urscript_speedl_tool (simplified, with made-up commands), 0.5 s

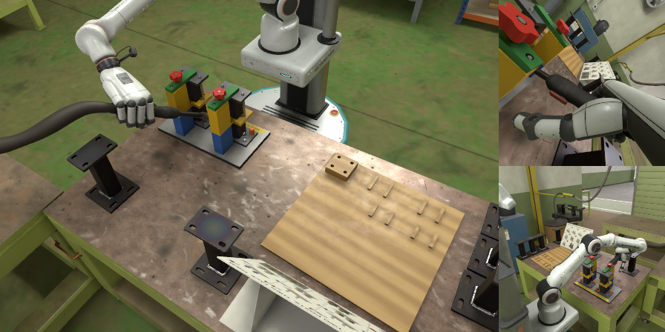R -371 811 852, -8 94 -34, 78 -16 -60, 27, tips 131 0 135, 29 54 145, 10 41 106, -10 41 99, -25 41 89. Base. Camera 981, -4 76 65, 100 5 0

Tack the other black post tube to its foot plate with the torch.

speedl(in_tool([-0.006, -0.021, -0.001, 0.00, 0.00, 0.00]), a=5)
rq_move(206)
set_thumb([0.000, 0.000, 0.000])
set_index([0.000, 0.000, 0.000])
set_middle([0.000, 0.000, 0.000])
set_ring([0.000, 0.000, 0.000])
set_little([0.000, 0.000, 0.000])
set_base([0.000, 0.000, 0.000])
